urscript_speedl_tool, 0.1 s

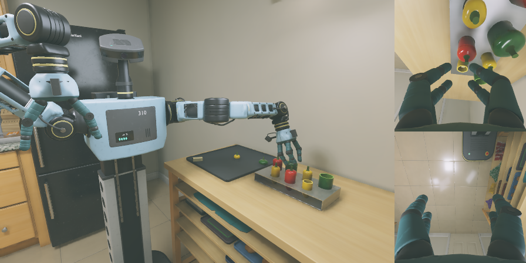R -296 111 434, 0 100 0, 80 0 60, 112, tips 19 -66 131, 19 66 131, -19 66 131, -19 -66 131. L 397 323 808, 24 91 -35, 75 6 66, 30, tips 18 23 131, 19 -23 131, -19 -23 131, -19 23 131. Base. Camera 1330, 0 23 97, 100 1 0

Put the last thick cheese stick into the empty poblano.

speedl(in_tool([0.000, 0.000, 0.000, 0.00, 0.00, 0.00]), a=5) # right
rq_move(0) # right
set_thumb([0.000, 0.000, 0.000]) # right
set_index([0.000, 0.000, 0.000]) # right
set_middle([0.000, 0.000, 0.000]) # right
set_ring([0.000, 0.000, 0.000]) # right
speedl(in_tool([0.227, -0.006, -0.058, 0.34, 0.49, -0.52]), a=5) # left
rq_move(186) # left
set_thumb([0.000, 0.000, 0.000]) # left
set_index([0.000, 0.000, 0.000]) # left
set_middle([0.000, 0.000, 0.000]) # left
set_ring([0.000, 0.000, 0.000]) # left
set_base([0.000, 0.000, 0.00])
